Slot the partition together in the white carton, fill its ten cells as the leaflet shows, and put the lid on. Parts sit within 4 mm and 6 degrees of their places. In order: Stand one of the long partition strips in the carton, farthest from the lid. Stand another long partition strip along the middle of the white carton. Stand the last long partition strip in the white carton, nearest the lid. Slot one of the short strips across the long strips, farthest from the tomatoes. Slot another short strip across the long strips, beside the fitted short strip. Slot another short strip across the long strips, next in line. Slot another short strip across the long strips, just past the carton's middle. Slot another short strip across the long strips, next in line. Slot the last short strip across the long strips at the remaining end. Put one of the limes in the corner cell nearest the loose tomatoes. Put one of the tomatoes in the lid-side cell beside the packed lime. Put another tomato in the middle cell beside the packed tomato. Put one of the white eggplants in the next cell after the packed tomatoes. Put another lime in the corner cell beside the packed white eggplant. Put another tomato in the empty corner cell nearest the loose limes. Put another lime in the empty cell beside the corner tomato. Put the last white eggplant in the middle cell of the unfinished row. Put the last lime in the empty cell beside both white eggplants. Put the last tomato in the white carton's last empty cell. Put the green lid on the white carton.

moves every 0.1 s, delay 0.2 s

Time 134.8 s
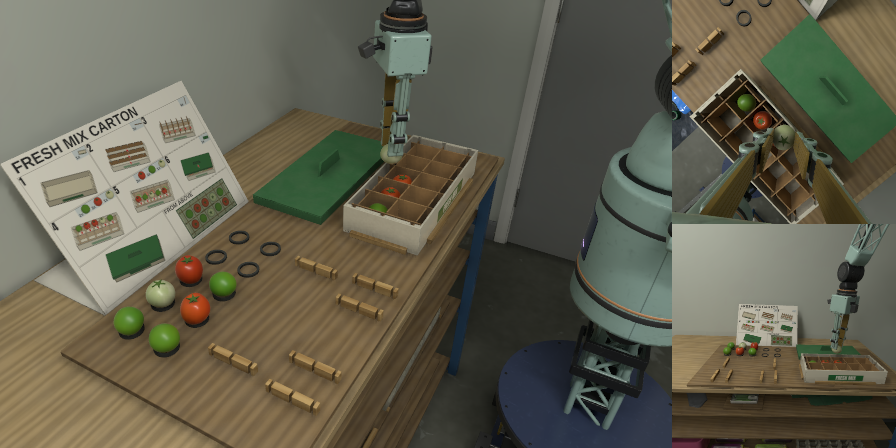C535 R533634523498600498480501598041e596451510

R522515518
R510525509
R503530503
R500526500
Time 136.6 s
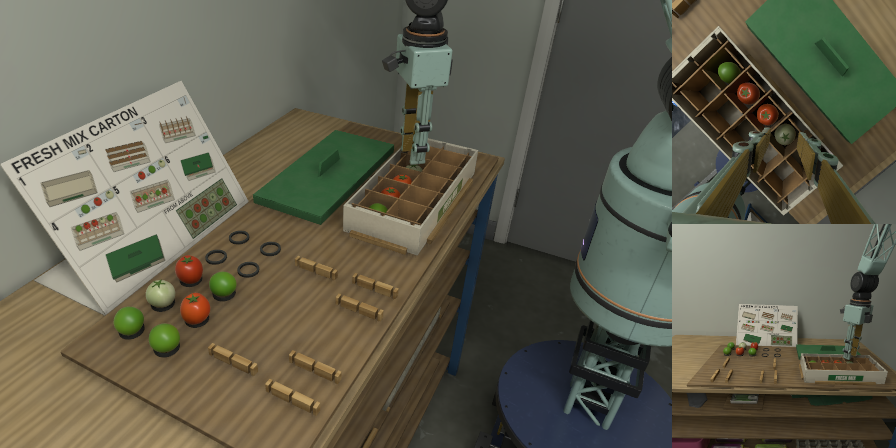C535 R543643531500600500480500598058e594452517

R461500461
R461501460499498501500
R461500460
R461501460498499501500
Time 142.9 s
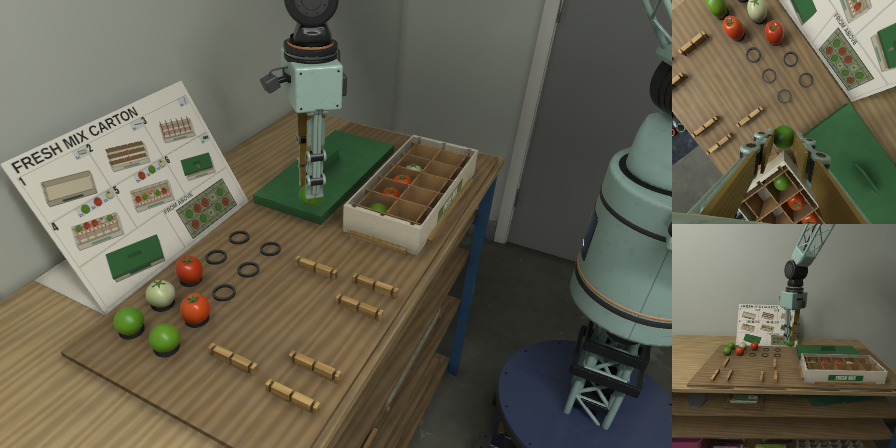C535 R490634480498600499472501596038e573464487

R538501542
R538500542
R539500541
R539500541
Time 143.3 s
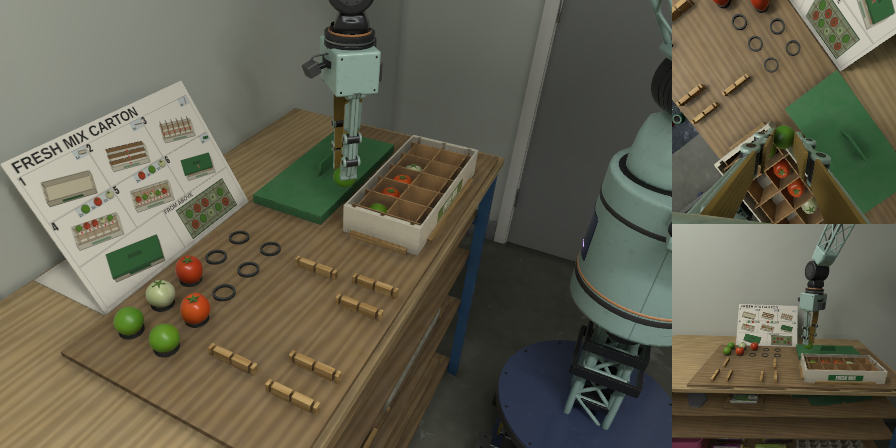C535 R507634498498600499472501596038e582458497

R539500542
R538500542
R538500542
R538500542
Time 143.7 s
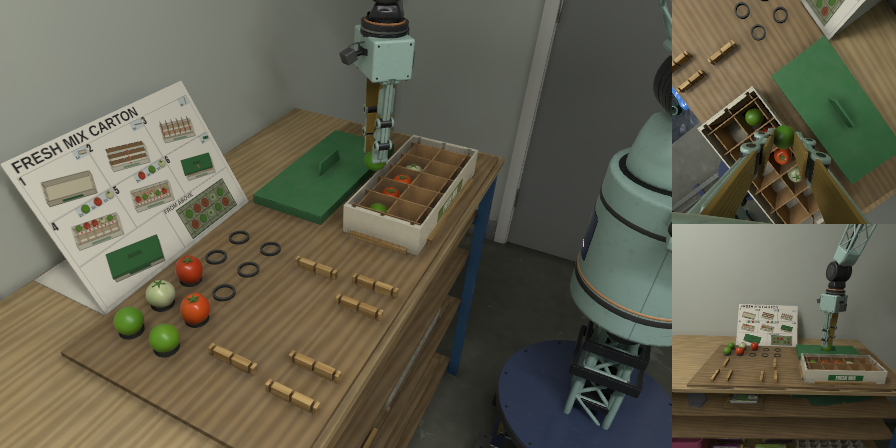C535 R523634516498600499472501596038e592452507

R539500542
R538501541
R536502540
R529508532
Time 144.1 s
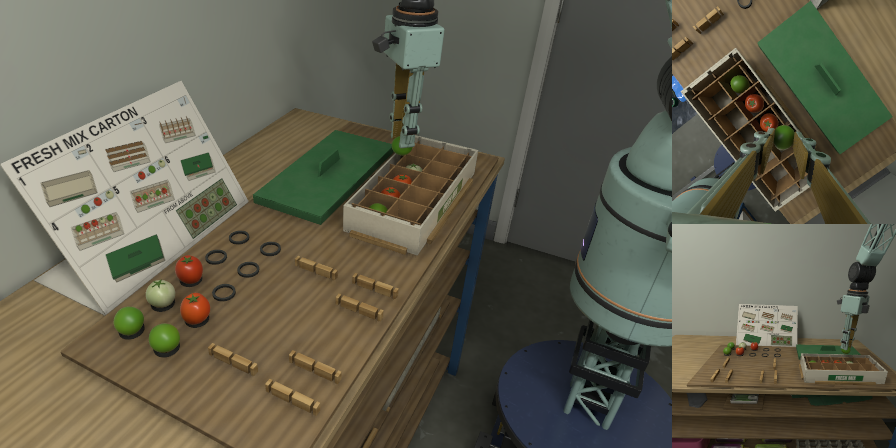C535 R540634533498600498472501596038e601449517

R520515522
R510524511
R502529504
R499526500
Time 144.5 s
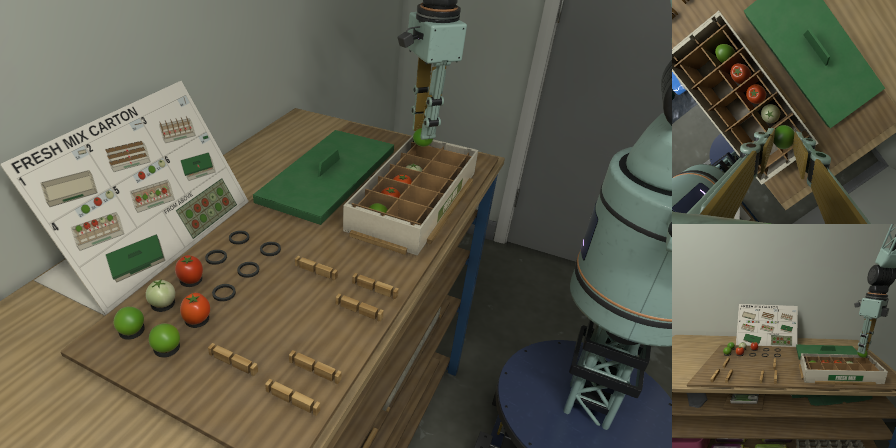C535 R553637547499600498472501596038e605449525

R500517499
R501508500
R500503500500500501510
hold
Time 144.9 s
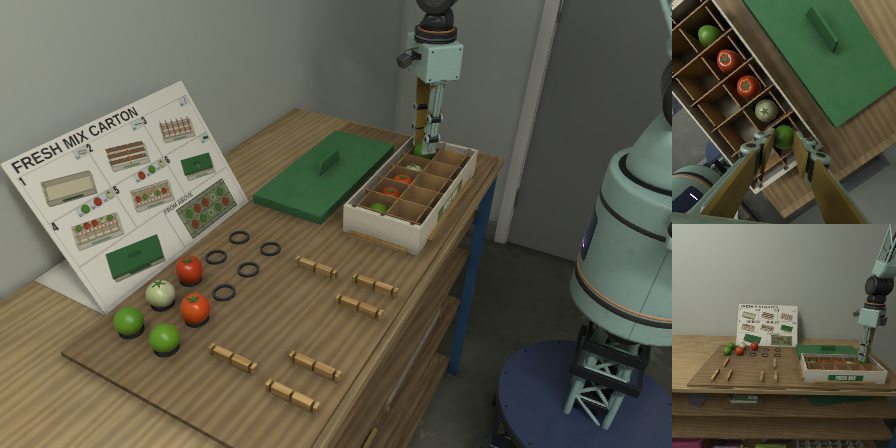C535 R553647548501600500472500596038e595454529

hold
hold
hold
hold
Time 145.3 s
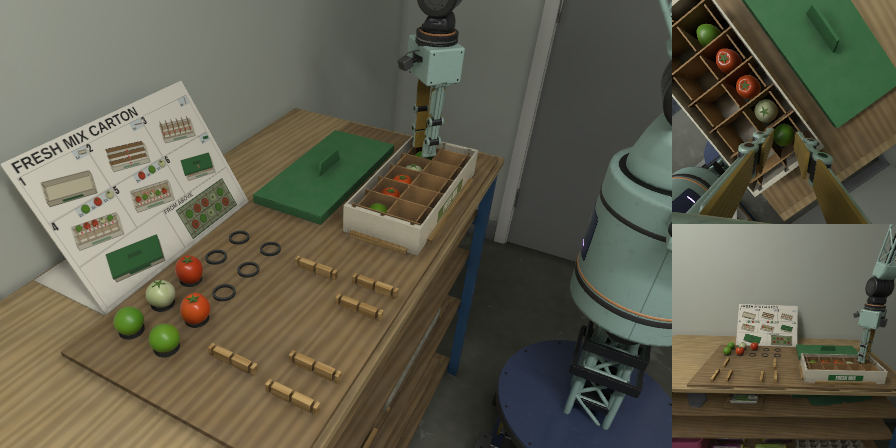C535 R553648547500600500472500596047e595454529

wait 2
R499492499500500500510
R495485497
R485481487
R472484476500499500500
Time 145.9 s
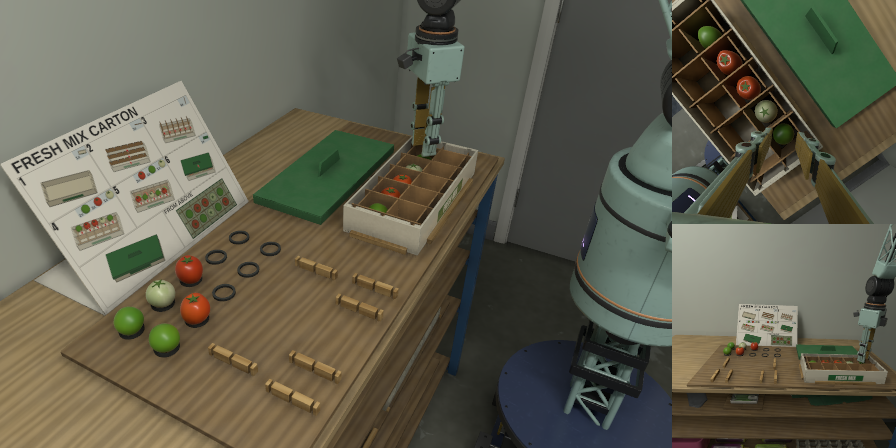C535 R553646547500600500472500596048e596454529

R463490468
R460496466500498500500
R458500465499498500500
R458500464
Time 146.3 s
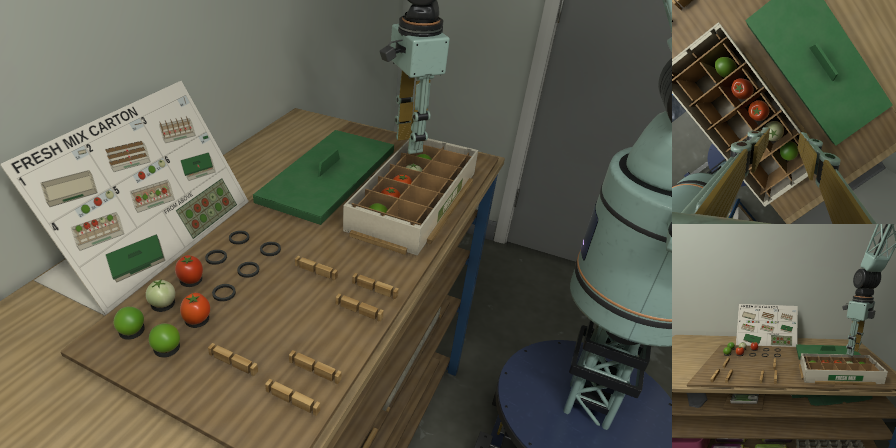C535 R541640537500600501471499596058e596452520

R459501464498499501500
R458501464498498501500
R458501464
R458501464498498502500
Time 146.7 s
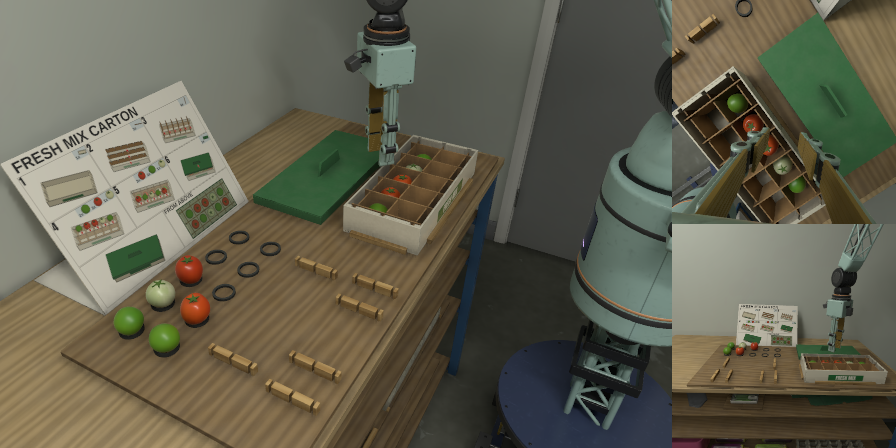C535 R523640522501600501469499595058e587456511

R459501464
R458501464499499502500
R458501464499498501500
R458501465
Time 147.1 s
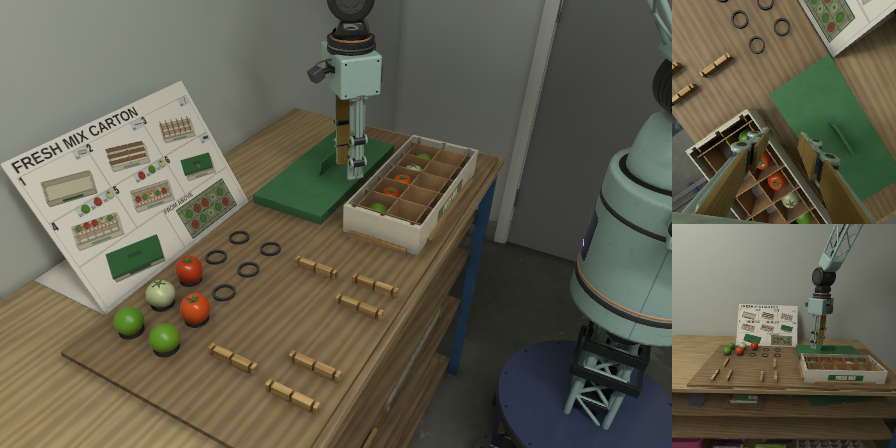C535 R505640507501600501467499594058e577461502

R458500465498499502500
R458501464498499502500
R459501465499498502500
R458501465499498502500
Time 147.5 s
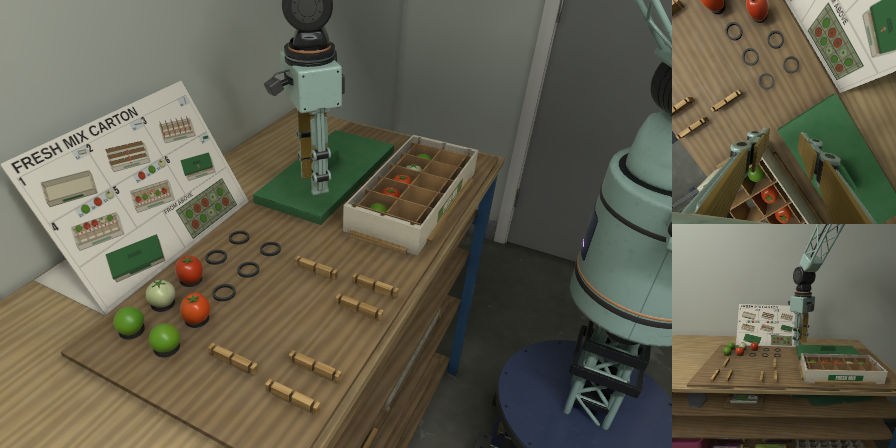C535 R487640492502600501465500594058e568468494

R458501464
R458501465499499502500
R458501465499498502500
R459502465499498502500
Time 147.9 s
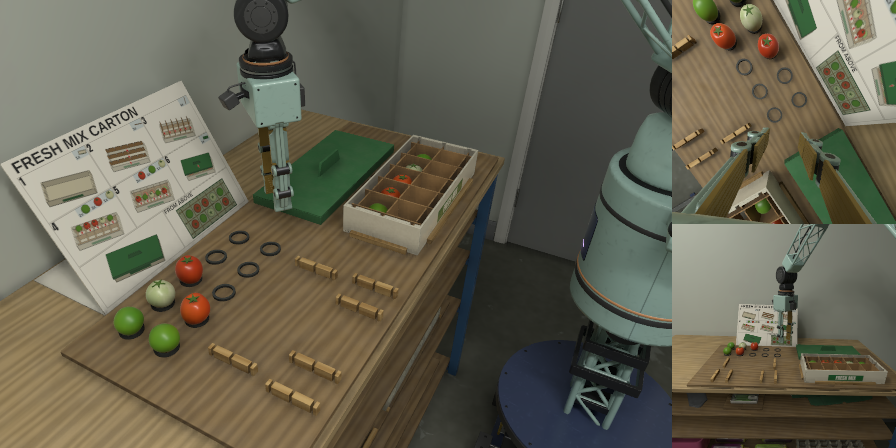C535 R469640477502600501463500593058e559477485

R458502465
R458502464499498502500
R458504465
R459508466
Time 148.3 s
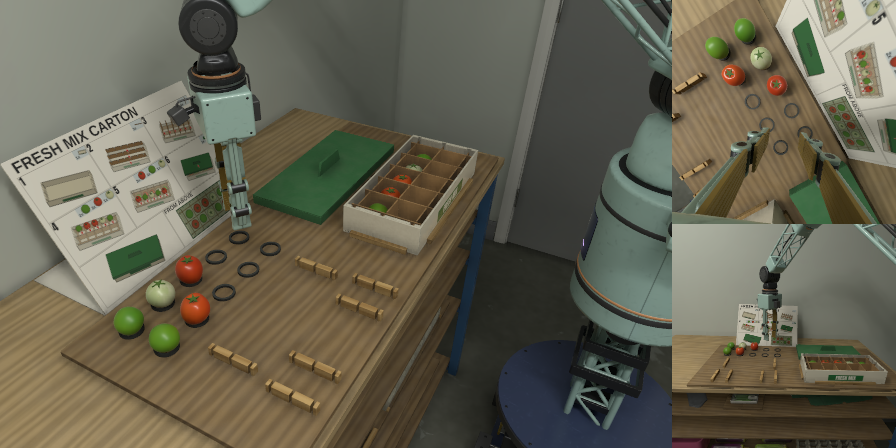C535 R452640462502600501461500592058e549488477

R465515472499499502500
R473520478
R484519487498499503500
R493515496
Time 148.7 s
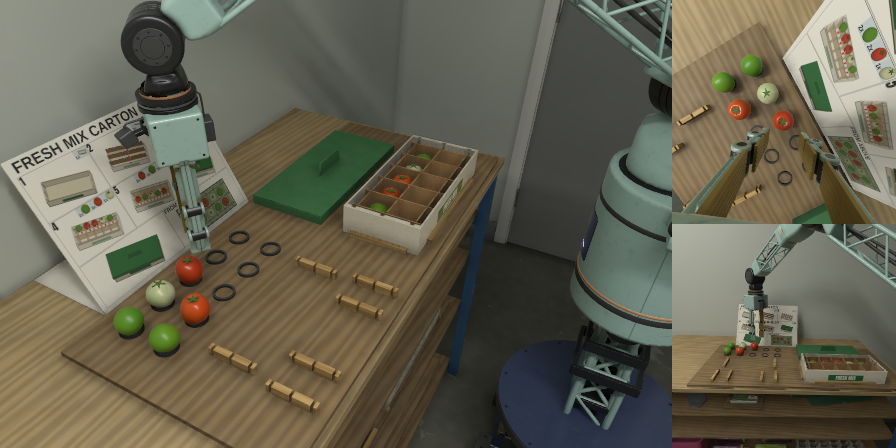C535 R436644448502600501459500591058e538503469

R499507501
hold
hold
hold
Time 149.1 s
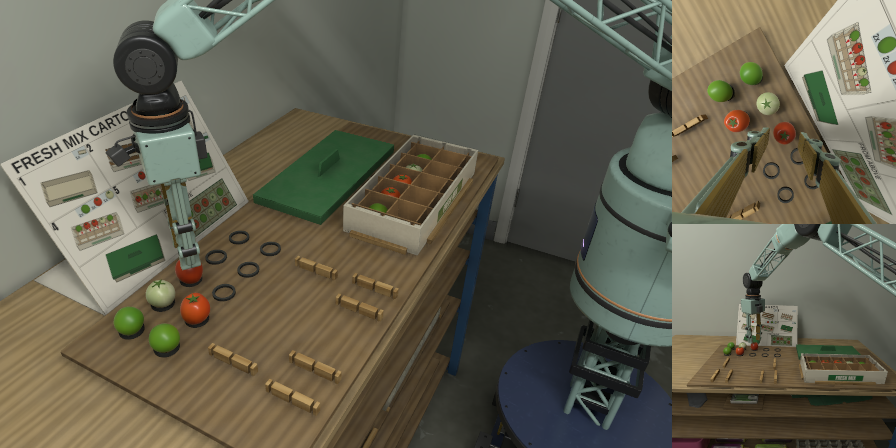C535 R433649446500600500459500591058e535509467

R499500500500500500500
hold
hold
hold
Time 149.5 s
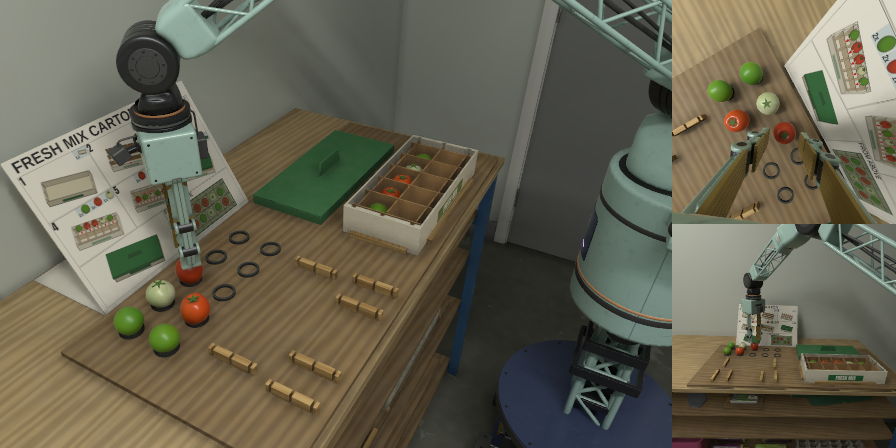C535 R433649446500600500459500591058e535509467

R499504500500499500500
R498508500500498500500
R498512500
R499513499
R500511499
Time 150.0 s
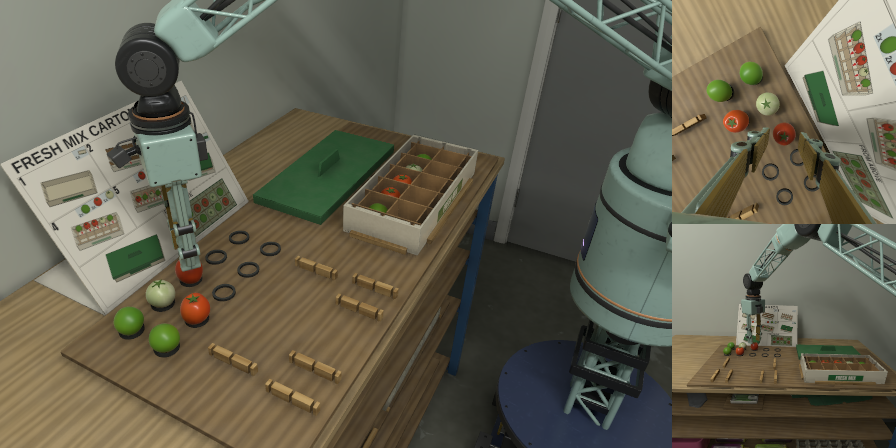C535 R433650446500600500457500590058e535510467

R500507500
hold
hold
R500500500500499500477
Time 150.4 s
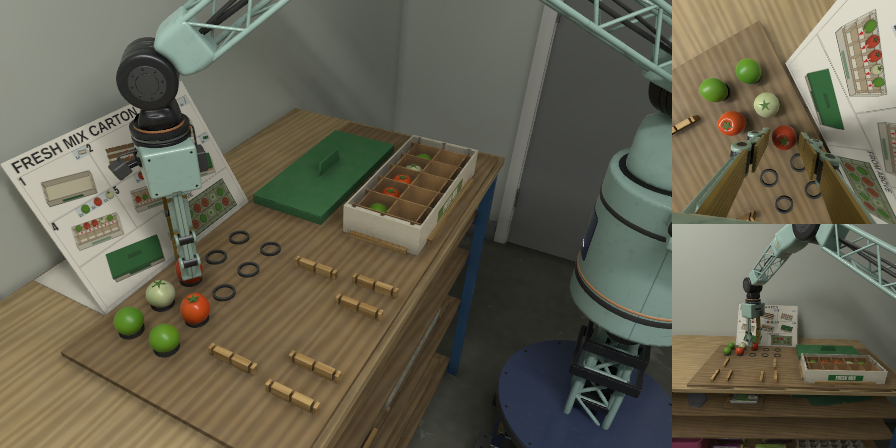C535 R432655446500600500457500590058e533512467

hold
hold
hold
hold
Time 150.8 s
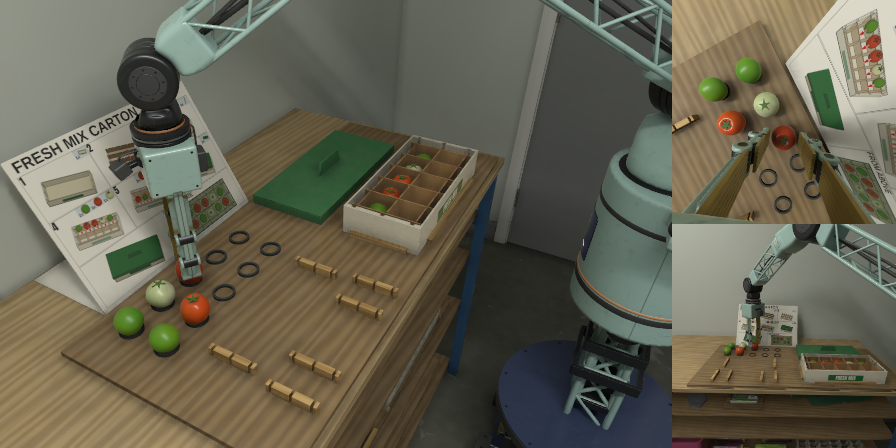C535 R432655446500600500456500590050e533512467

hold
hold
hold
hold
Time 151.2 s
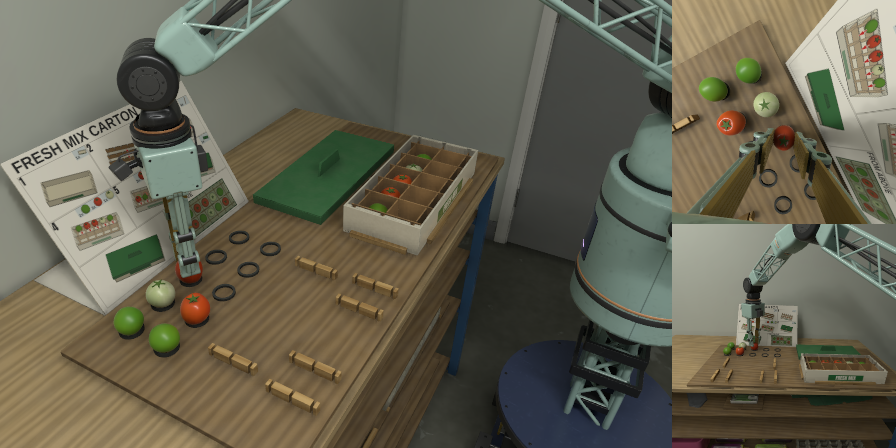C535 R432655446500600500456500590039e533512467

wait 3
R501492499
R501482500
R505467502
R511460504
R526462509
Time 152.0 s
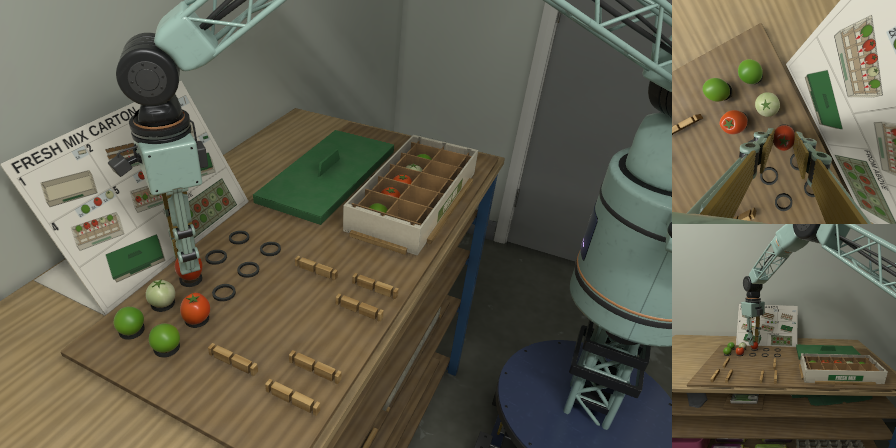C535 R433651446500600500456500590039e534510467

R539471514
R548483518
R551489519
R551495519
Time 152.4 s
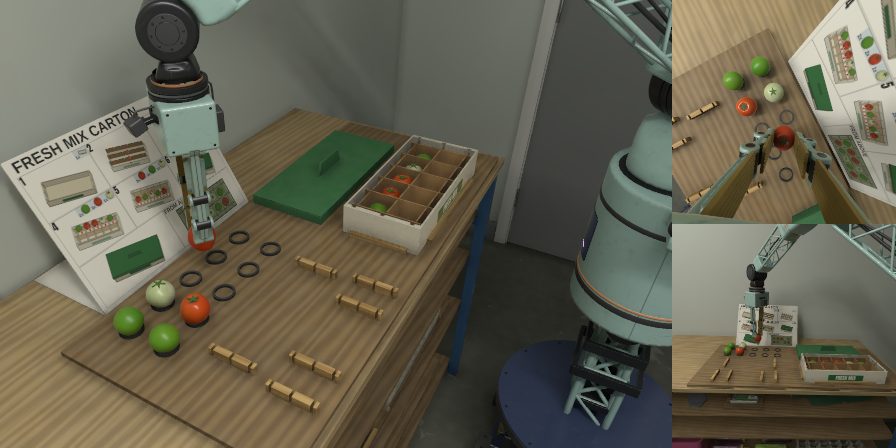C535 R443637449498600500456500590039e545494470

R552497519
R552499519
R552499519
R552500519
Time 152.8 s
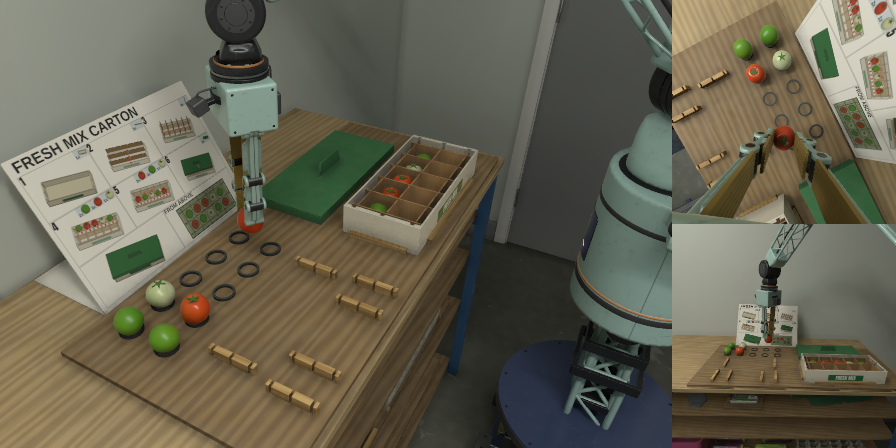C535 R464634457498600499456500590039e559478475

R551500519
R551500519
R552500519
R552500519
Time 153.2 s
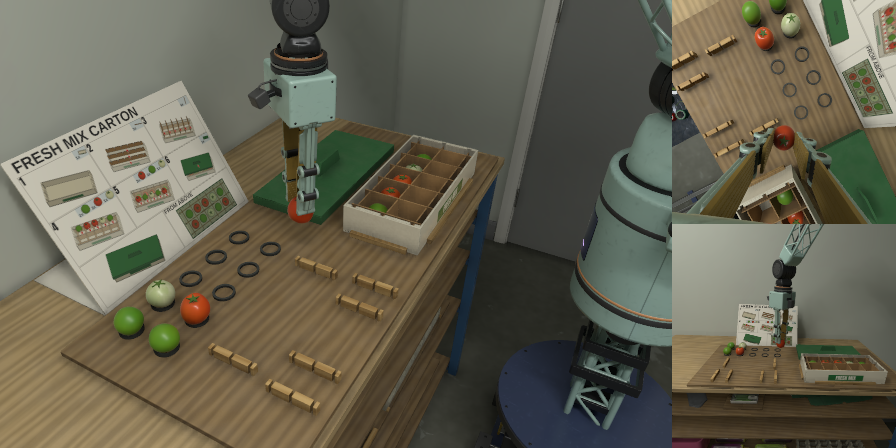C535 R487634465498600499456500590039e572466479

R551500519
R551500519
R552501519
R551501519
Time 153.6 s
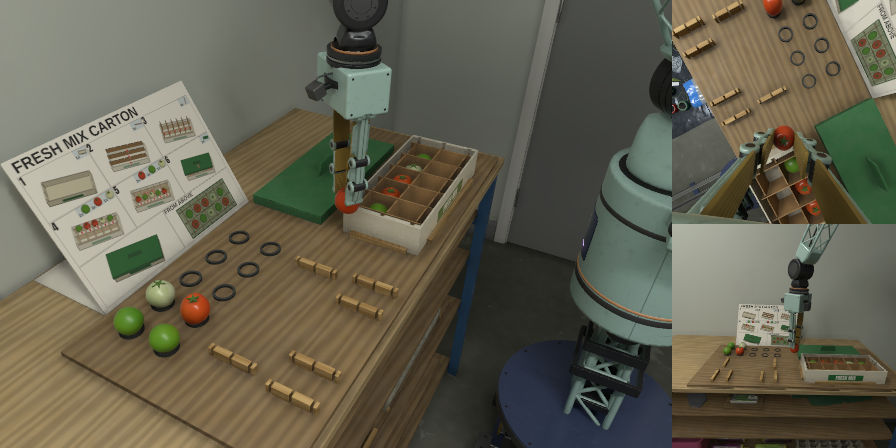C535 R509634473498600499456500590039e584457484

R547502518
R536508514
R524516509
R511525504
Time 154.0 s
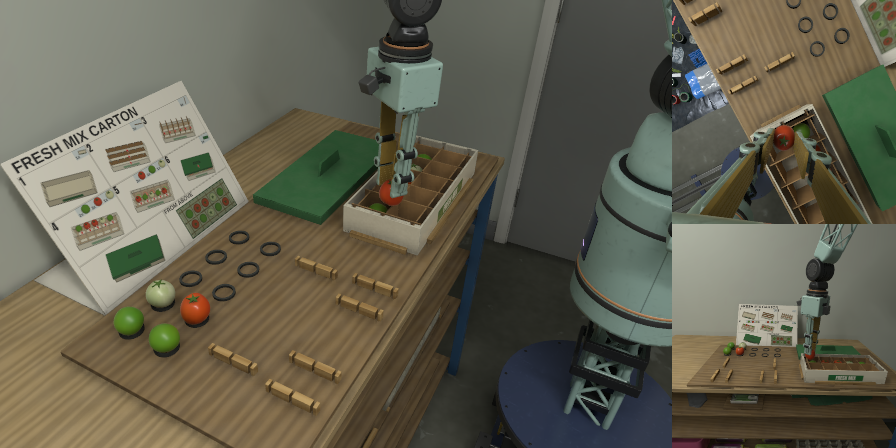C535 R530634481498600499456500590039e595450488

R503529501
R499525500
R500516500
R500506500
